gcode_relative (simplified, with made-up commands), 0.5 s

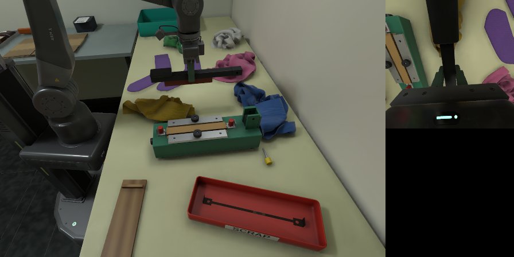R 513 103 153, 0 0 -100, -20 98 0, 26. Base. Camera 597 -527 529, -10 70 -71, 99 10 -4

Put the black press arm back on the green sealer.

G91 G1 X25.8 Y-116.3 Z5.9 A0.0 B0.0 C0.0 S0.3
